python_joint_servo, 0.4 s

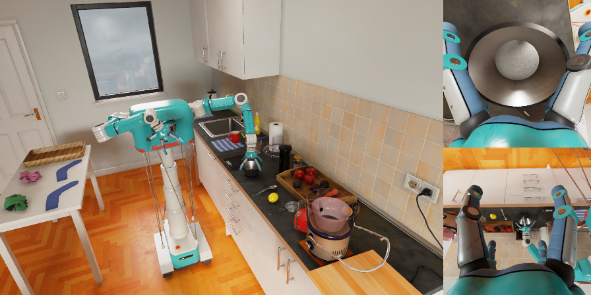R joints 90 39 -58 96 103 -80 -57, 433 -6 394, 1 43 -90, -70 65 31, 126, tips 0 -73 123, 72 0 123, 0 72 123, -72 0 123. L joints 79 87 -123 96 -77 40 -61, 358 541 78, 0 0 -100, 25 -97 0, 126, tips 0 96 107, 95 0 109, 0 -95 109, -96 0 108. Torso joints 611. Base. Camera 1916 -196 1046, -86 29 -43, 34 94 -6
right.servo_j([1.565, 0.681, -1.010, 1.675, 1.802, -1.396, -0.998])
right.gripper.move(0.126)
right.move_thumb(0.000, -0.073, 0.123)
right.move_index(0.072, 0.000, 0.123)
right.move_middle(0.000, 0.072, 0.123)
right.move_ring(-0.072, 0.000, 0.123)
left.servo_j([1.371, 1.515, -2.148, 1.667, -1.353, 0.702, -1.064])
left.gripper.move(0.126)
left.move_thumb(0.000, 0.096, 0.107)
left.move_index(0.095, 0.000, 0.109)
left.move_middle(0.000, -0.095, 0.109)
left.move_ring(-0.096, 0.000, 0.108)
torso.move(0.611)
base.move(0.000, 0.000, 0.000)

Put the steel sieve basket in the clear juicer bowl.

left.servo_j([1.357, 1.503, -2.147, 1.656, -1.351, 0.688, -1.065])
left.move_index(0.096, 0.000, 0.108)
left.move_middle(0.000, -0.096, 0.108)
left.move_ring(-0.097, 0.000, 0.108)
